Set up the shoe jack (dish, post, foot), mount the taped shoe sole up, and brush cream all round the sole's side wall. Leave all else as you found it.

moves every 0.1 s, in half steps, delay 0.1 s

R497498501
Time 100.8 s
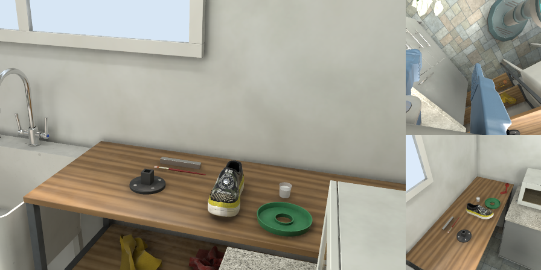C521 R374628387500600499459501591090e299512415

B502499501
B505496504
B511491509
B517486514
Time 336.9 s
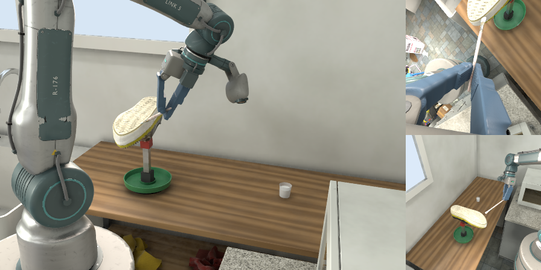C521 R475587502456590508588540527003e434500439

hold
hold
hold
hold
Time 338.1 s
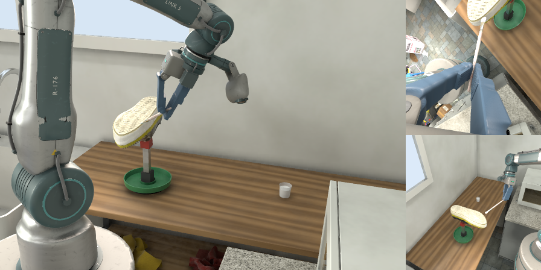C521 R475587502456590508588540527003e434500439

hold
hold
hold
hold
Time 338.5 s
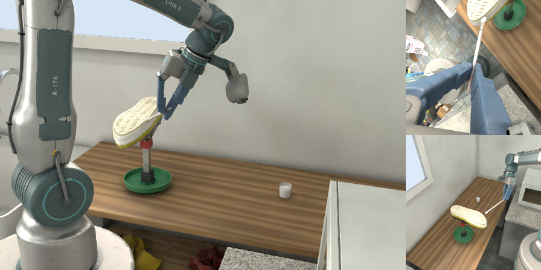C521 R475587502456590508588540527003e434500439

hold
hold
hold
hold
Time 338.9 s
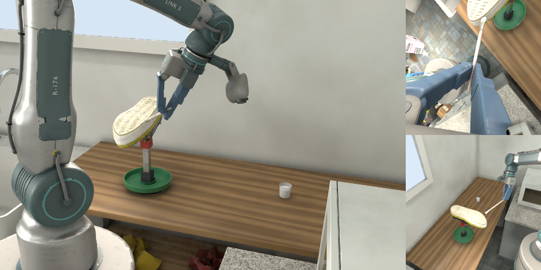C521 R475587502456590508588540527003e434500439

hold
hold
hold
hold
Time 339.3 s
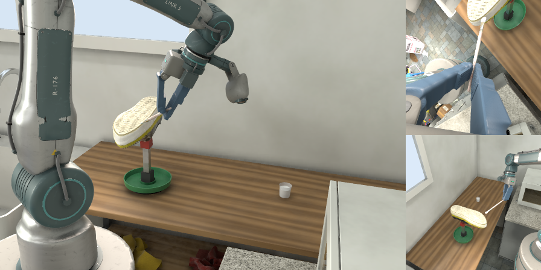C521 R475587502456590508588540527003e434500439

hold
hold
hold
hold
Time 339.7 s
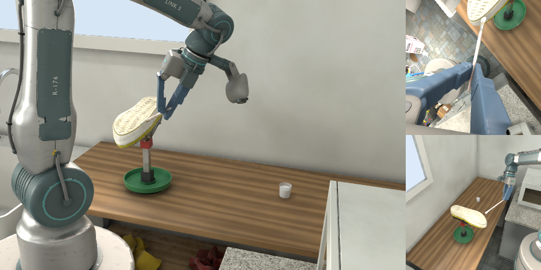C521 R475587502456590508588540527003e434500439

hold
hold
hold
hold
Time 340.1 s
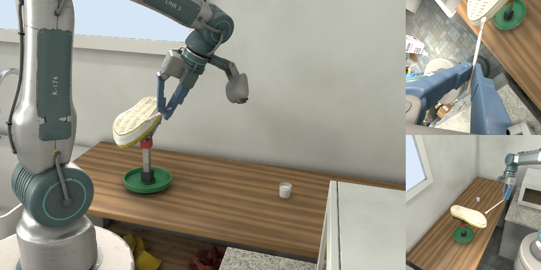C521 R475587502456590508588540527003e434500439

hold
hold
hold
hold
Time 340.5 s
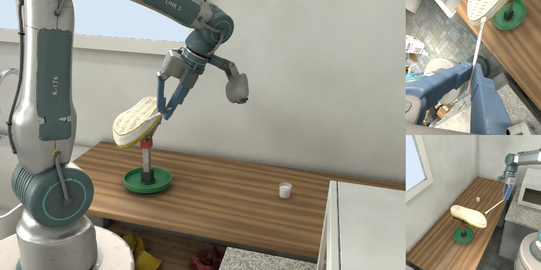C521 R475587502456590508588540527003e434500439

hold
hold
hold
hold
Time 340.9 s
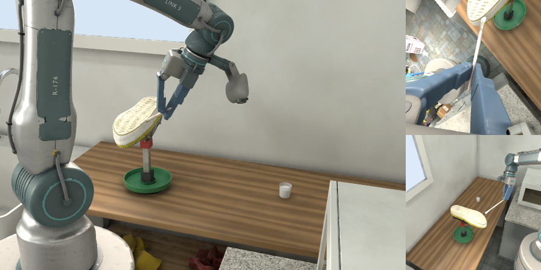C521 R475587502456590508588540527004e434500439

hold
hold
hold
hold
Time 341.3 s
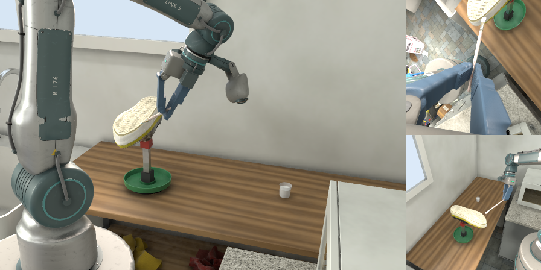C521 R475587502456590508588540527004e434500439

hold
hold
hold
hold
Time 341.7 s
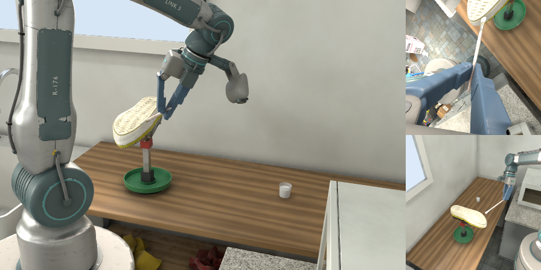C521 R475587502456590508588540527004e434500439

hold
hold
hold
hold
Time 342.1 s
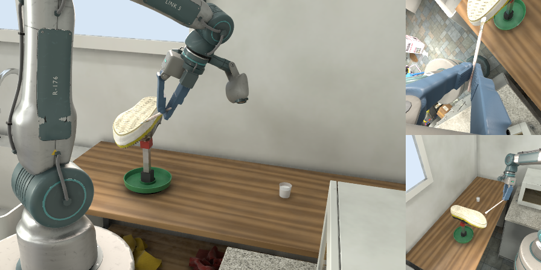C521 R475587502456590508588540527004e434500439

hold
hold
hold
hold
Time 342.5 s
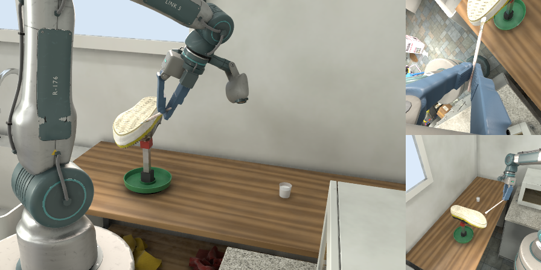C521 R475587502456590508588540527004e434500439

hold
hold
hold
hold
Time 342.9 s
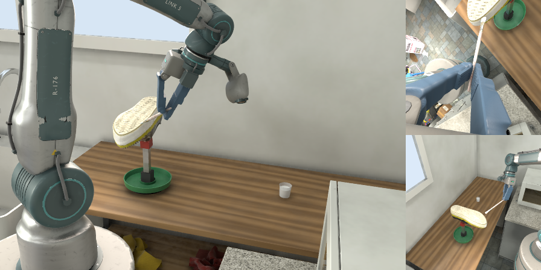C521 R475587502456590508588540527004e434500439

hold
hold
hold
hold
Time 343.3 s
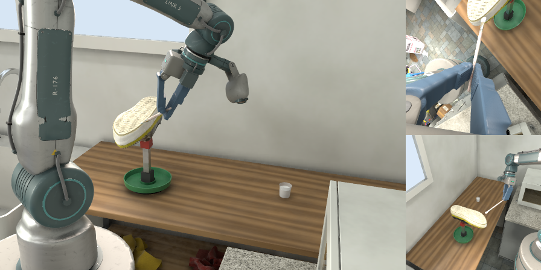C521 R475587502456590508588540527004e434500439

hold
hold
hold
hold
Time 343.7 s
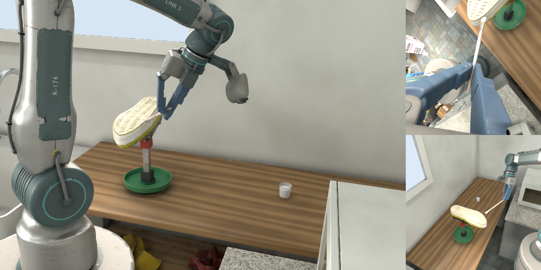C521 R475587502456590508588540527004e434500439

hold
hold
hold
R510492488
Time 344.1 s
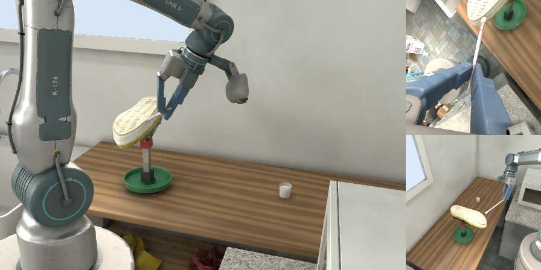C521 R475587502456590508588540527004e434500439

R525486483500498500500
R552496504498494496500
R576512534495490490500
R586526555491482480500
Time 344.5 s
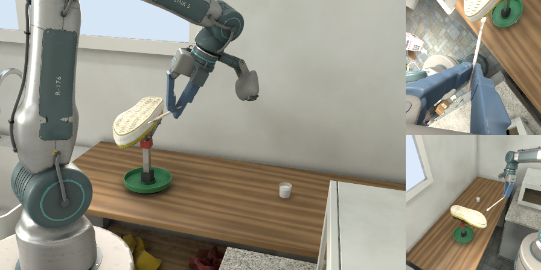C521 R483586502458591506588539529003e437501441

R584532562488472471500
R581532563483464463500
R581530563482460458500
R583530564483458456500
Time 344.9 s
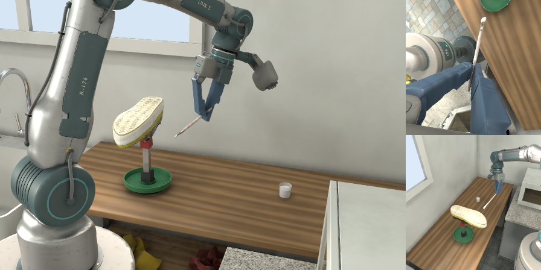C521 R502593516479597488586524545003e451506456

R583530564483458456500
R584530565481458455500
R586528566481458455500
R586526569481456455500
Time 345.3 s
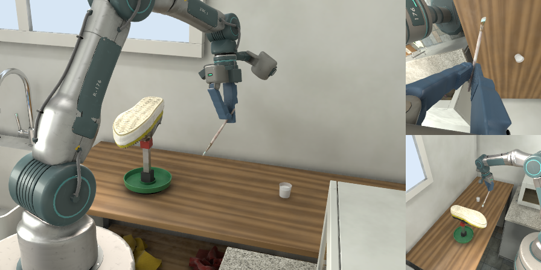C521 R524601532521594472570505571003e457515475

R586526569483456456500
R585524568483456456500
R585524568483458456500
R584524570484460459500
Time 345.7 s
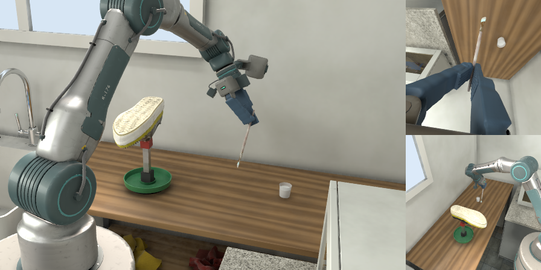C521 R540606546553580472548498588004e459521485

R583524571485464464500
R578532568488474474500
R567540562495482482500
R544542539499490490500
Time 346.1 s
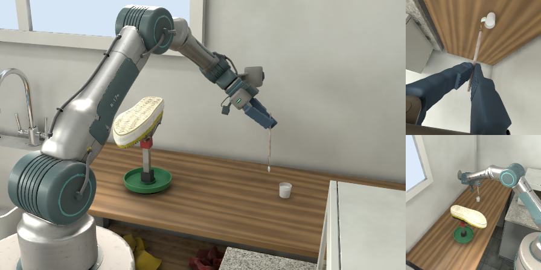C521 R557613562575563479528500596004e464533498

R520534517
R503516502
R498504499
hold
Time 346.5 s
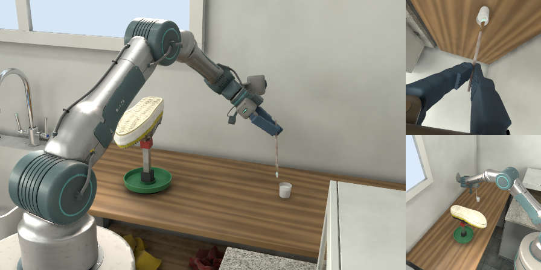C521 R562619566577561481525499597004e468541502

R498498499
hold
hold
hold
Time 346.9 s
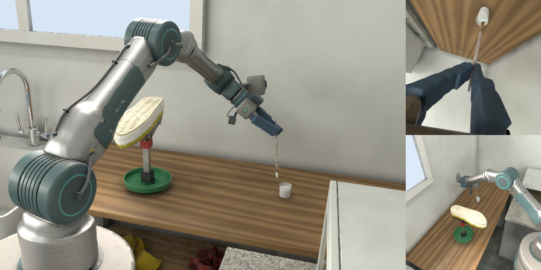C521 R562619566577561481525499597004e468541503

hold
hold
hold
hold
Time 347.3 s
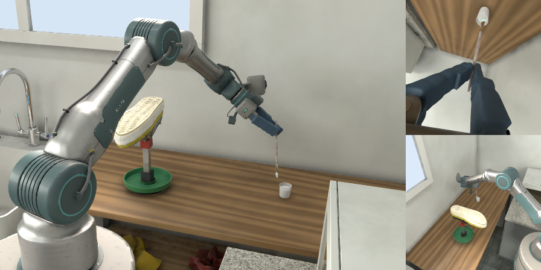C521 R562619566577561481525499597004e468541503

hold
hold
hold
hold
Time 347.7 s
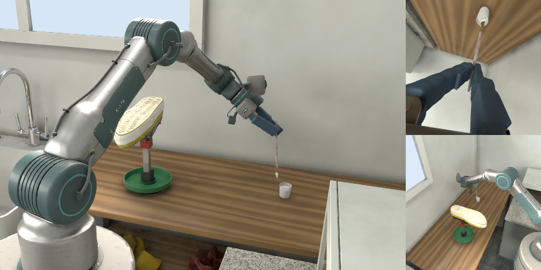C521 R562619566577561481525499597004e468541503

hold
hold
hold
hold
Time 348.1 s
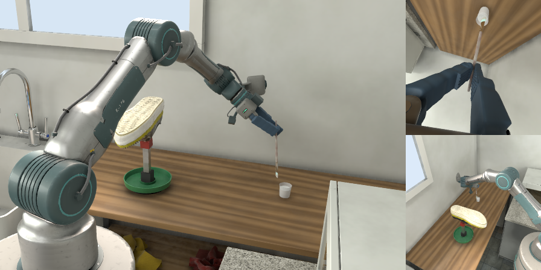C521 R562619566577561481525499597004e468541503

hold
hold
hold
hold
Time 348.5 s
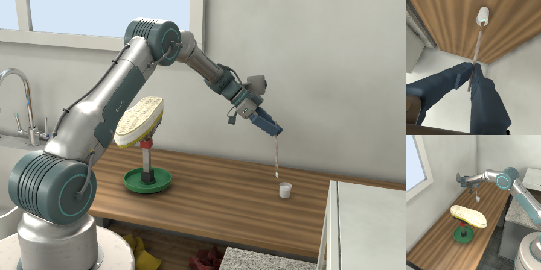C521 R562619566577561481525499597004e468541503

hold
hold
hold
hold
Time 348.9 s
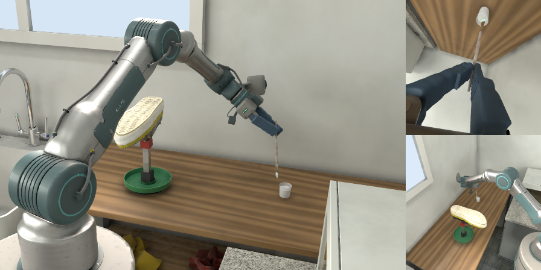C521 R562619566577561481525499597004e468541503

hold
hold
hold
hold
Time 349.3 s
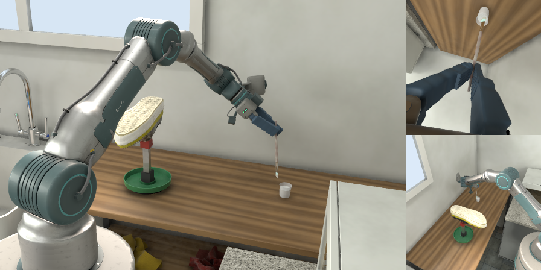C521 R562619566577561481525499597004e468541503

hold
hold
hold
hold
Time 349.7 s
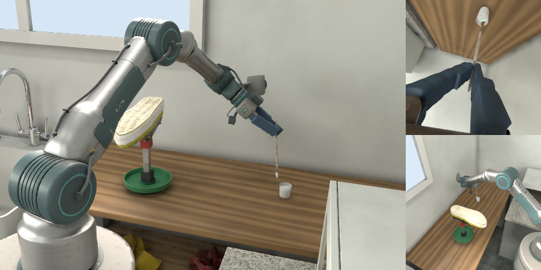C521 R562619566577561481525499597004e468541503

hold
hold
hold
hold
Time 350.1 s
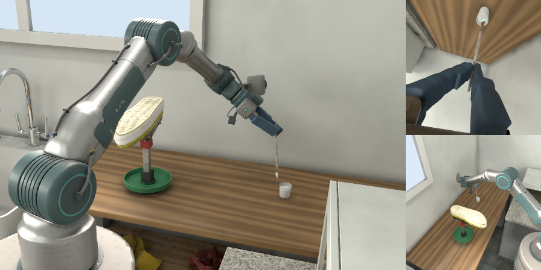C521 R562619566577561481525499597004e468541503

hold
hold
hold
hold
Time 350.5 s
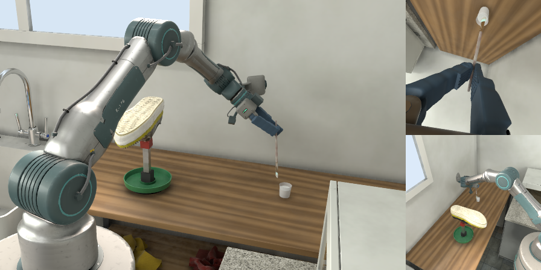C521 R562619566577561481525499597004e468541503

hold
hold
hold
hold
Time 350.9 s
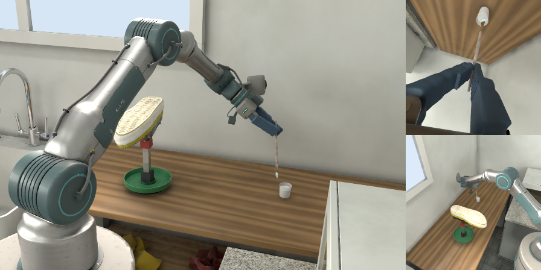C521 R562619566577561481525499597004e468541503

hold
hold
hold
hold
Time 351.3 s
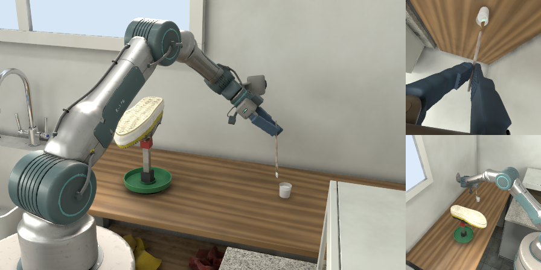C521 R562619566577561481525499597004e468541503

hold
hold
hold
hold
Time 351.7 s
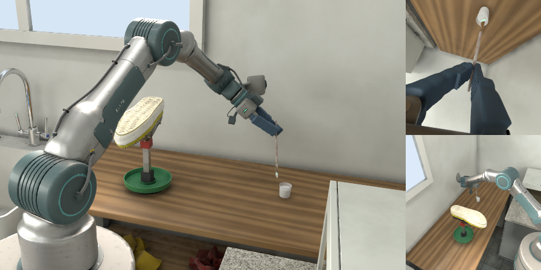C521 R562619566577561481525499597004e468541503

hold
hold
hold
hold
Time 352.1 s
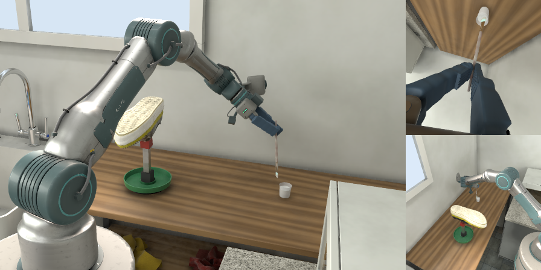C521 R562619566577561481525499597004e468541503

hold
R508500495
R517504492
R528510489
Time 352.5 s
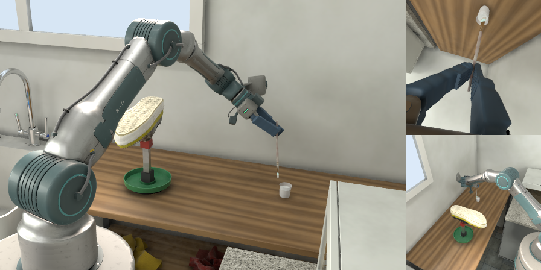C521 R563620565577561481525499597004e469541503

R532516490
R527526491
R516534494
R505536496
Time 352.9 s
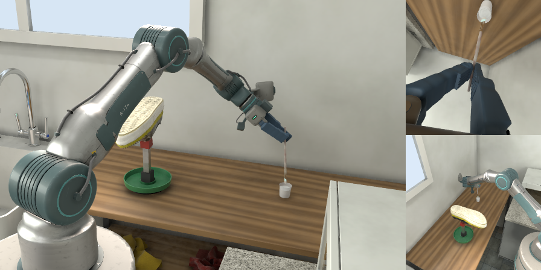C521 R570625564577561481525499597004e473545503

R499532497
R499524497
R499514497
hold
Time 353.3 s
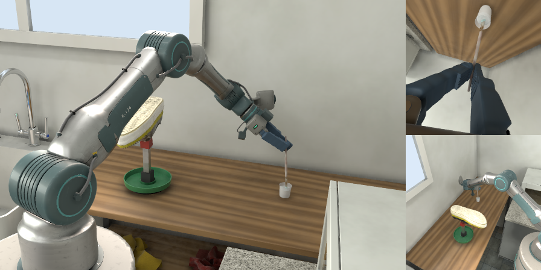C521 R571632564577561481525499597004e474548505

hold
R496488500
R496478500
R494458501
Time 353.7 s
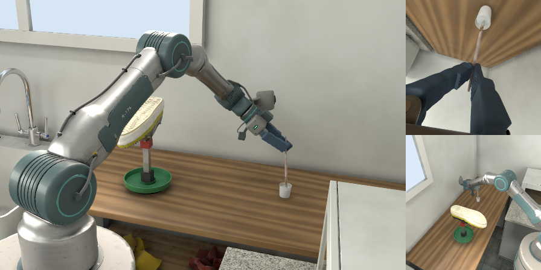C521 R570631564577561481525499597004e474548505

R490440501
R476424497498500499500
R458420492498498499500
R434426489496494500500
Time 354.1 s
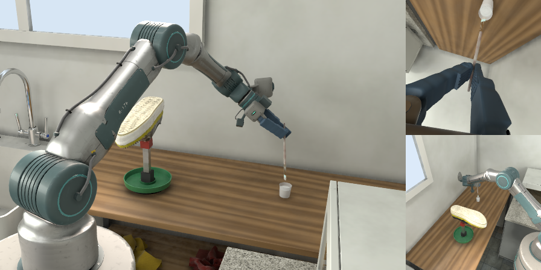C521 R566616563578560482524499597004e469539500

R414436486491488499500
R407440486487480499500
R405442485482474498500
R407444486477468499500
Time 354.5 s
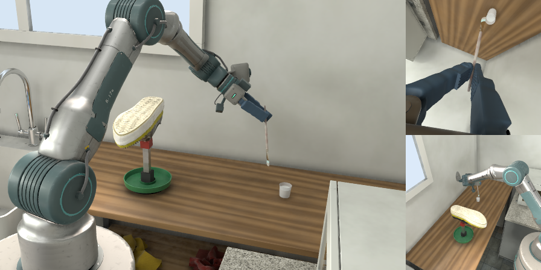C521 R549604561580558487512506599004e460528494

R407446486472460499500
R408444489471454498500
R406444488471452498500
R406444488469452497500
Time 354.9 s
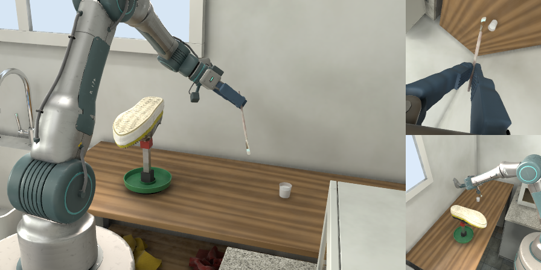C521 R529593558584555501481526595004e446514481

R408446489468450499500
R407446491468450499500
R405448489468450499500
R401452487468450499500
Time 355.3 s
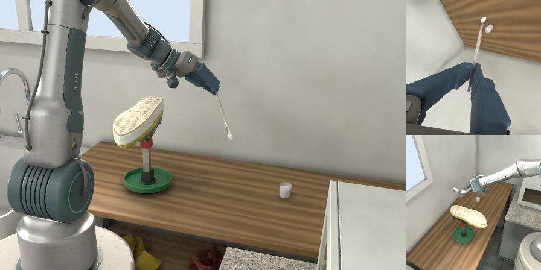C521 R508581556582555520451548573004e435505463

R400458486468450499500
R397464487469448497500
R394472487468448499500
R393480486468450499500
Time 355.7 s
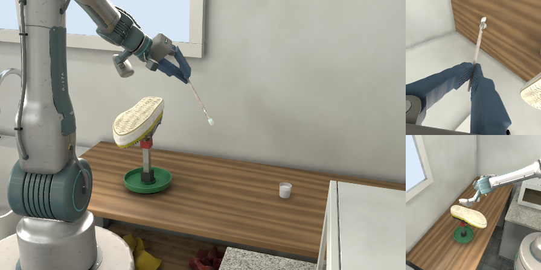C521 R486573552573558536431563536004e428501444

R392488488468450499500
R388496486466450497500
R389502484466448497500
R389508484468448499500
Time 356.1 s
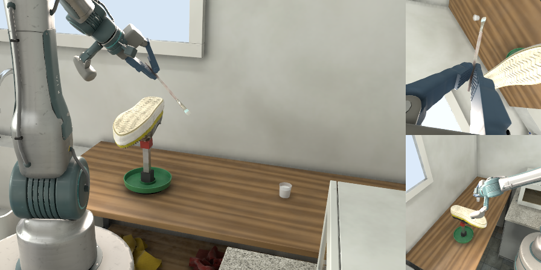C521 R462571549560566545429569492004e427500431

R388512483468448499500
R388516483468450499500
R389516482468452499500
R389516482469454500500
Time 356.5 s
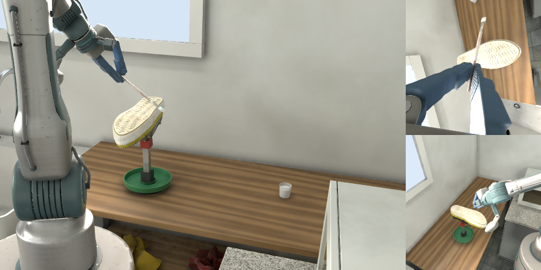C521 R438574545544576548442565451004e428500425

R389516482474460500500
R389516482479468499500
R391516481484474499500
R395520479487482501500
